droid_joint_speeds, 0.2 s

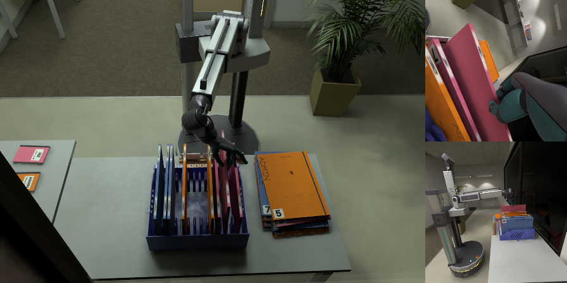R joints 26 95 263 -141 92 53, 784 -224 336, 44 -6 -89, -7 99 -10, 3, tips 21 46 119, 22 66 123, 3 61 123, -16 125 108, -27 76 107. Torso joints 713. Base. Camera 1503 -481 1359, -62 18 -76, 24 97 3

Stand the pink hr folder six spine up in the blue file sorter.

[0.00, -0.17, -0.007, 0.00, -0.13, -0.10, 1.00, 0.000, 0.000, 0.000, 0.000, 0.000, 0.000, 0.000, 0.000, 0.000, 0.000, 0.000, 0.000, 0.000, 0.000, 0.000, 0.000, 0.000, 0.000, 0.00]
